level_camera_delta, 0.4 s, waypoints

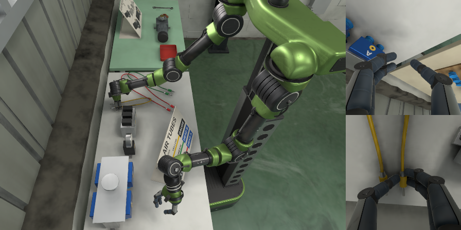R -322 1191 978, -4 100 -7, 35 -6 -93, 8, tips 0 -14 143, 12 9 146, -12 11 146. L -4 1036 288, -34 92 -21, 71 10 -70, 27, tips 0 22 146, 12 -21 147, -12 -21 147. Base. Camera 2057, 3 79 61, 100 -4 0

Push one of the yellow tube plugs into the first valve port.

R541459500498502499492t500523488i500480491m500480491 L499500500500500500501t500500500i500499500m500499500
